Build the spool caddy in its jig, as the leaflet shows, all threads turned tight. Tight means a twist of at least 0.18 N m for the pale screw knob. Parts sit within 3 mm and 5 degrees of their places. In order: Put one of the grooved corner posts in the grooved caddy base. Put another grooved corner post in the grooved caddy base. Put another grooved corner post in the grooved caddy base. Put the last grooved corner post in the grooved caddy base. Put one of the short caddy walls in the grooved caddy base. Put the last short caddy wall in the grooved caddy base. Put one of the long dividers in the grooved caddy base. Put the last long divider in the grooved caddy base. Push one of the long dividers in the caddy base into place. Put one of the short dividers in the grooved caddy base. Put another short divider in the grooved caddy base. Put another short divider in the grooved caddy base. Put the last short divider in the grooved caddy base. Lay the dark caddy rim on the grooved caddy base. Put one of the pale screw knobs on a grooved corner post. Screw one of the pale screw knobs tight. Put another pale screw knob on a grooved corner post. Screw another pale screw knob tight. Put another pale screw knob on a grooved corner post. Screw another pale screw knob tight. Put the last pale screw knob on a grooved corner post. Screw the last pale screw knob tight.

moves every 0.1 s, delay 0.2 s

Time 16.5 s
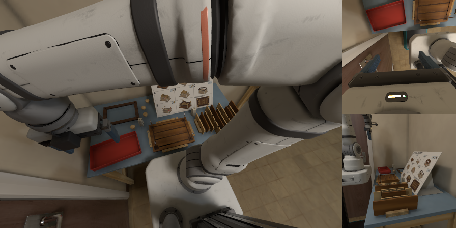C556 R447585280500600500597500525110e539513272

hold
B497500500
B488500500
B476500500
B466500500
B459500501
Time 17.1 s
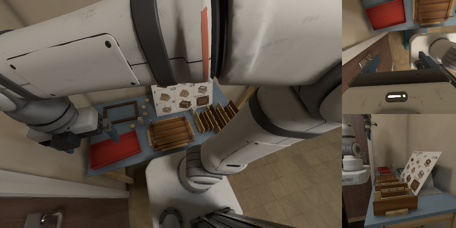C556 R447585280500600500597500525110e538513274

B455500501
B455500501
B458500501
B466500501
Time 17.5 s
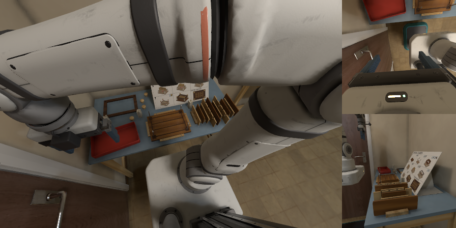C556 R447585280500600500597500525110e538513275

B476500501
B488500501
hold
hold
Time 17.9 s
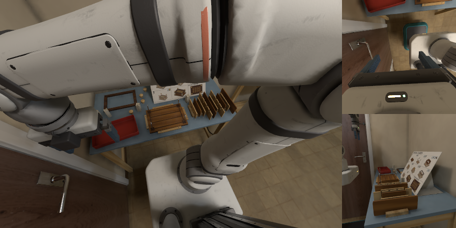C556 R447585280500600500597500525110e539513273

hold
hold
hold
hold
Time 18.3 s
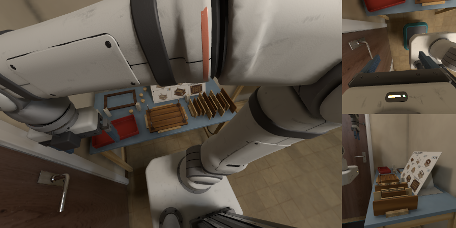C556 R447585280500600500597500525110e539513272

R500505508500500500460 B500500500
R499511518500501500460
R499519531500502500460
R498524540500503500460
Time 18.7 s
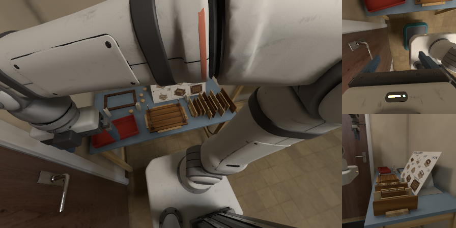C556 R447587283500600500597500525101e538513272

R498528547500503500460
R498529550501503500460
R498530551501503500467
R498530550501503500500
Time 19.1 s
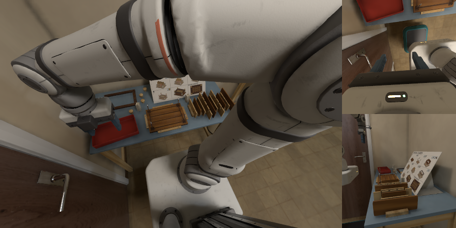C556 R446599303500600500598500520060e531513272

R498530550500503500500
R498530551501503500500
R498530551501503500500
R498530551501503500500
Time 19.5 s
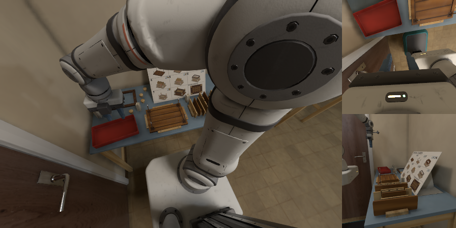C556 R446612323500600499599500516041e519513278

R498530550501503500500
R498530551501503500500
R498530550501503500500
R498530551501503500500
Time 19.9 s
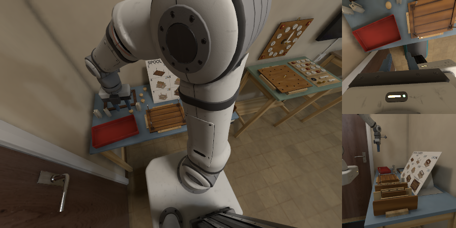C556 R445622341501600499599500513041e507516290

R498530551501503500500
R498530550500503500500
R497530550500503501500
R497530549501503501500
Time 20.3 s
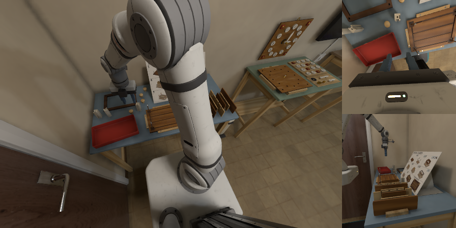C556 R444634361501600499600499508041e497523306

R498528544501503500500
R499526537501502500500
R499528526
R499531516501501500500
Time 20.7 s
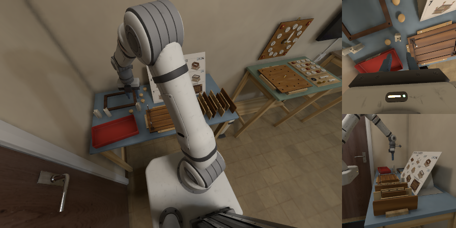C556 R444646379500600499600500505041e491532321

R499530507
R500525503
R500516500
R500509499
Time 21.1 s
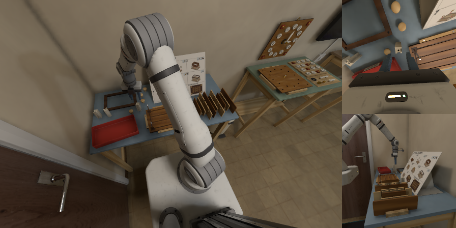C556 R443659383500600500600500504041e487539327

hold
R501501500
hold
hold
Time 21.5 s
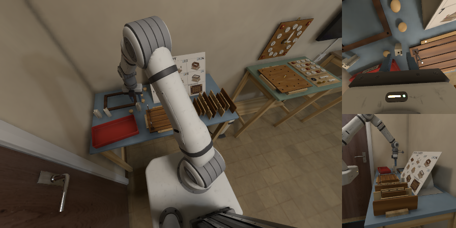C556 R443660383500600500600500504041e486540328

hold
R499508498499500500500
R498516497
R498524498
R499526499
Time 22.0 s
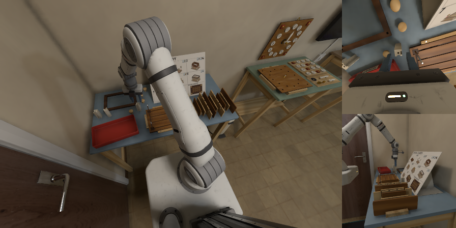C556 R443663383500600499600500504041e485541329

R500525499
R500521500
R500512500
R500504500
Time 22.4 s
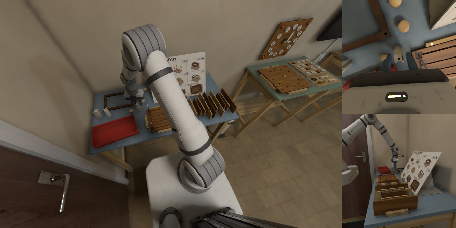C556 R443674382500600499600500504041e482546333

hold
R500500500500500500460
hold
hold
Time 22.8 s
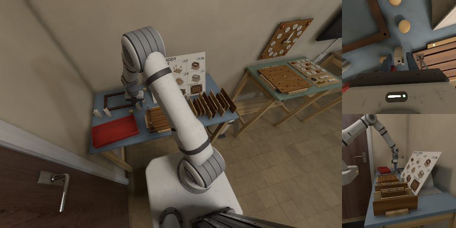C556 R443674383500600499600500504039e482547334

hold
hold
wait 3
R500491500
R500481500
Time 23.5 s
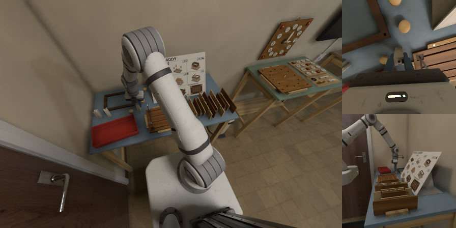C556 R443674383500600499600500504024e482547334

R500468499
R502460499500499500500
R507457497500498500500
R514458495500495500500
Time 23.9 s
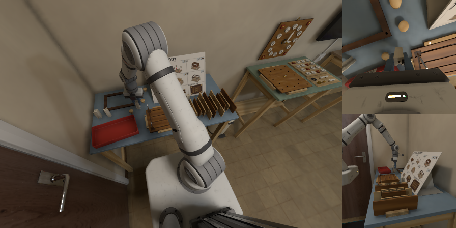C556 R443663382500600499600500504024e485541329

R523462492500492500500
R529465491500490500500
R530470490499490500500
R528475490499491500500
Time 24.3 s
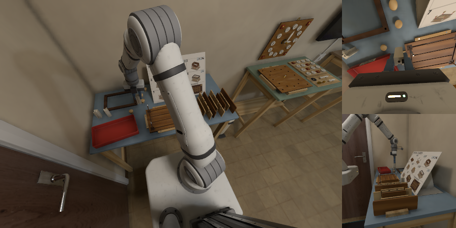C556 R453646379500600500599500516024e494531321

R522486492500493499500
R515496495500495499500
R507507498
R502514499
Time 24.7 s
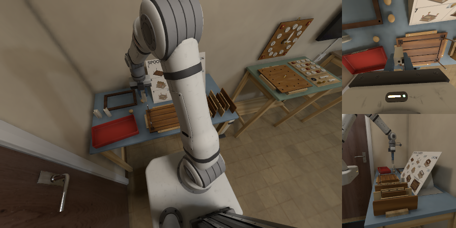C556 R461641377500600499597500525024e500526315

R500513500
R500507500
R500503500
hold
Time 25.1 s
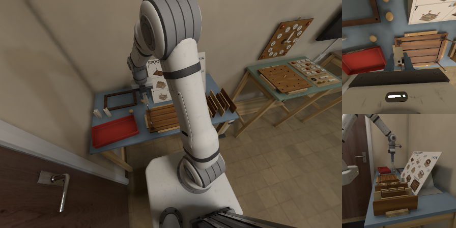C556 R461646376500600499597500525024e500527317

hold
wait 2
R500501500500499500500
R500504500
R500505500
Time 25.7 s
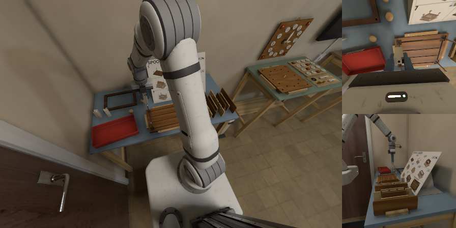C556 R461646376500600499597500525024e499527318

R500506500
R500506500
R500506499
R500506500
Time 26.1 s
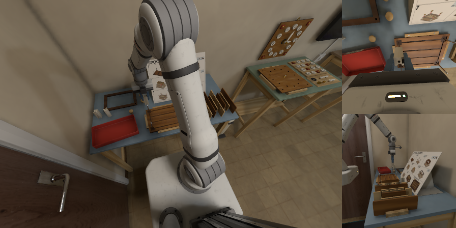C556 R461649376501600499597500526024e499528319

R500505500
R500506500
R500506500
R500506500
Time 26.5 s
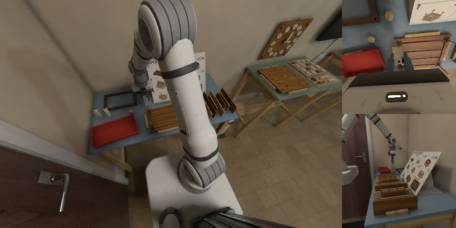C556 R461651376500600499597500526024e498529320

R500506500
R500506499
R500505499
R500500500
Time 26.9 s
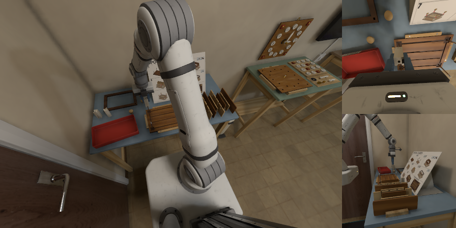C556 R461653377500600499597500526024e497530321

hold
hold
hold
hold
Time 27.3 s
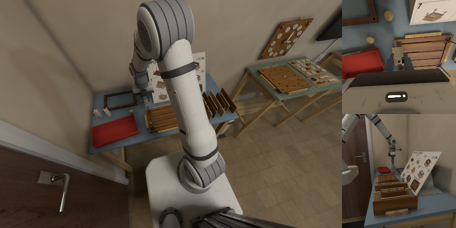C556 R461653377500600499597500526024e497530321

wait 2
R501499499
hold
R501500500
R501502500
R500504500
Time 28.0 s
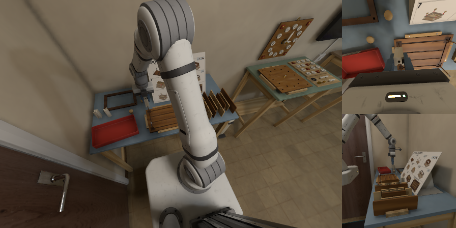C556 R461653376500600499597500526024e497530321

R500504500
hold
hold
hold
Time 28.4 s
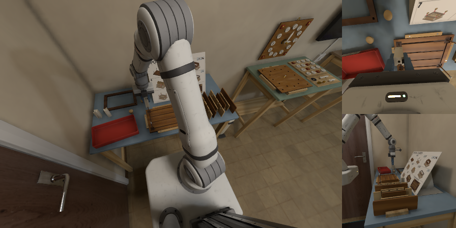C556 R461654376500600499597500526024e497530321

R500506500
R500513500
R500521500
R500526500
R500527500501500501500
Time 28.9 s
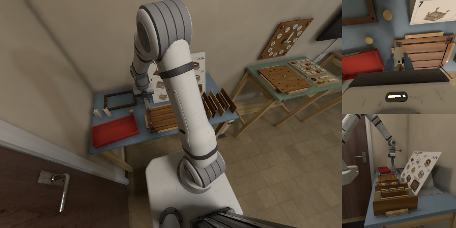C556 R461659376500600499597500526024e495532324

R500525500
R500518499
R500512500
R500507500
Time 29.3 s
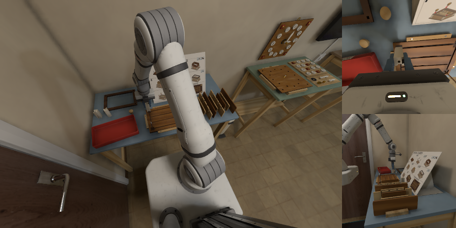C556 R461669376500600500597500526024e493537329

R500505500
R500504500
R500503500
R500503500
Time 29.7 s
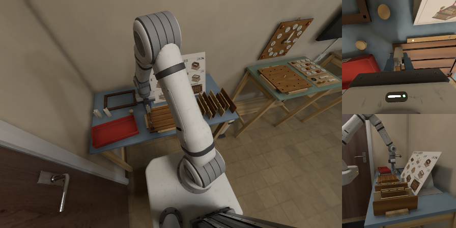C556 R461671376500600500597500526024e492538330

R500502500
R500502500
hold
hold
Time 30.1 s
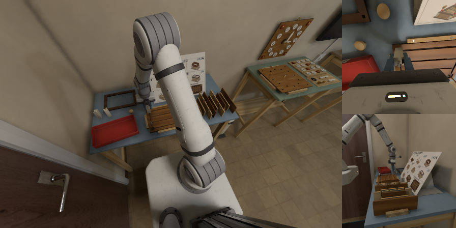C556 R461672377500600500597500526024e491539331

R500500500
hold
hold
hold
R500500500500500500516
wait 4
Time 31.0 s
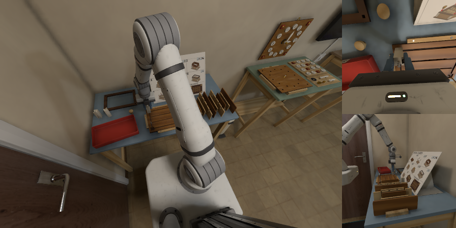C556 R461672376500600500597500526039e491539330

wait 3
R500491500
R500481499
R500469499
R500463499
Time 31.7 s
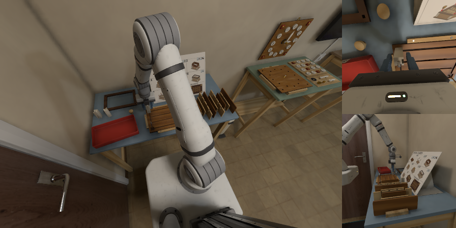C556 R461670376500600500597500526040e493537329

R495464500
R488472499500498500500
R477484498500496500500
R467494497500495500500
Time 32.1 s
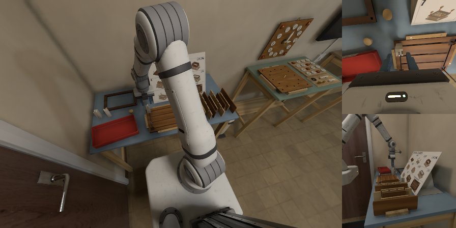C556 R460657376500600500597500526040e496531322

R457501496499493500500
R448502496499492500500
R443502495500491500500
R442502495500491500500
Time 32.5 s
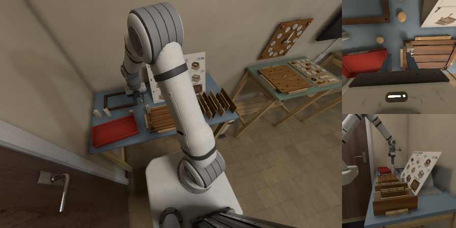C556 R443654375500600499594500535040e488535322

R443502494500491500500
R443502495500491501500
R443502495500491501500
R443502495500491501500
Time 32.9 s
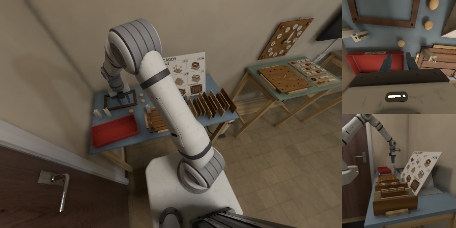C556 R422655373501600499589500545040e475543322

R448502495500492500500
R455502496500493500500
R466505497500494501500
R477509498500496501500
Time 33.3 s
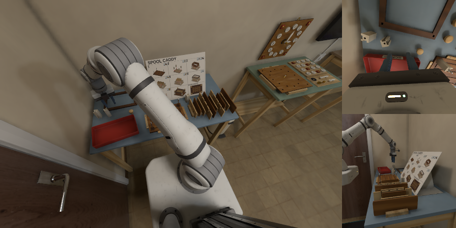C556 R398656371501600499583500556040e464553323

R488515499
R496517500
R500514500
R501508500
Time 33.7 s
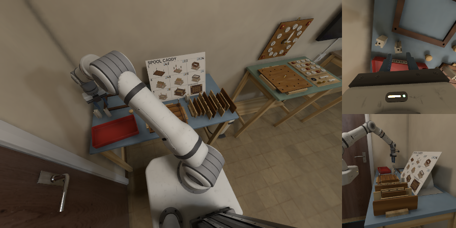C556 R392660370500600499580500559040e459560324

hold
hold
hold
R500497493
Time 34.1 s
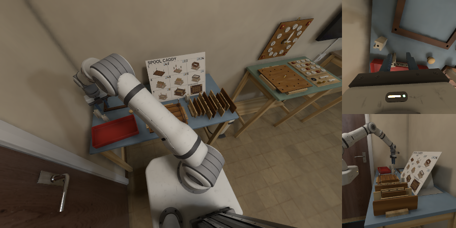C556 R392664370500600499581501559040e458560324

R500495486500502500500
R500492477501504500500
R500491474501505500500
R500493476500504500500
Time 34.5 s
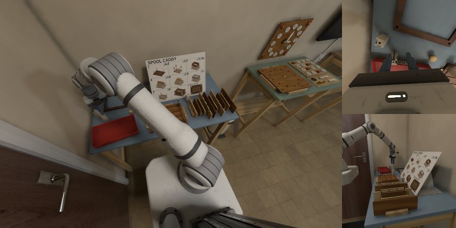C556 R392662366500600499582500557040e459557321

R500498483
R501504492499501500500
R500508497500501500500
R500508499
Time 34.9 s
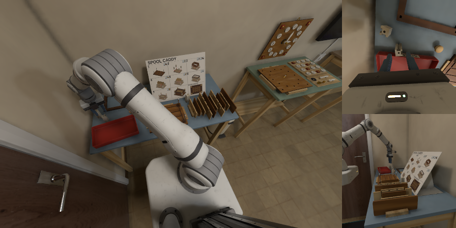C556 R392661358500600499584500554040e459553317

R500506499
hold
hold
hold
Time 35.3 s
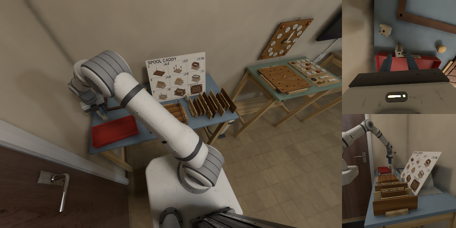C556 R392663358500600500585500553040e459554317

R500506500
R501513499
R501519499
R500521499
R500519500
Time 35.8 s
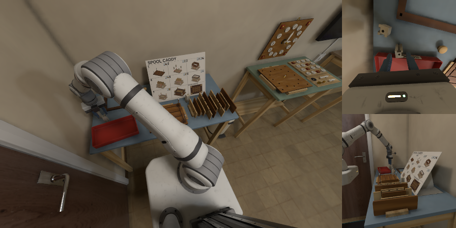C556 R392668358500600500585500553040e457556318

R500516500
R500509500
hold
hold
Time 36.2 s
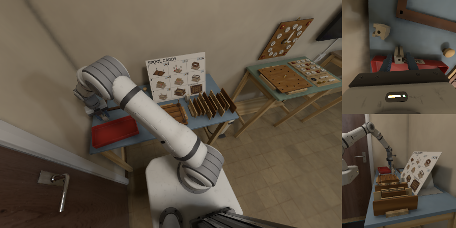C556 R392674358500600500584500553040e456560319

R500499500500500500460
hold
hold
R501500500
hold
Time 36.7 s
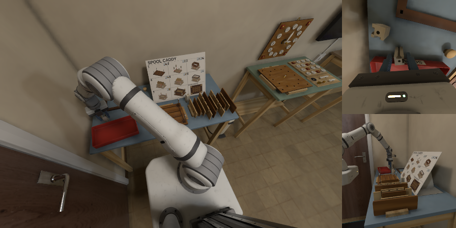C556 R392674358500600500585500553029e455560319

hold
hold
hold
R500490500
R500480500
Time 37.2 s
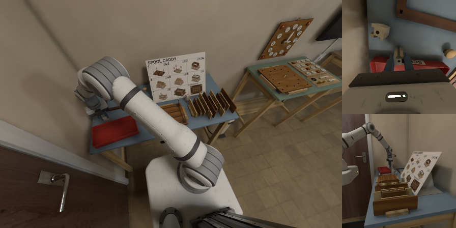C556 R392674358500600500585500553024e456560319

R500467500
R503461499
R511461497500501500500
R522468495500502499500
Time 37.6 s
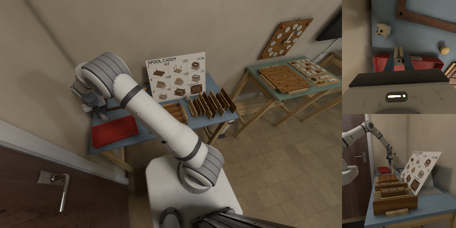C556 R393661358500600500585500553024e459554317

R534478493500504499500
R542486492499505500500
R550490491499506500500
R555490490500506500500
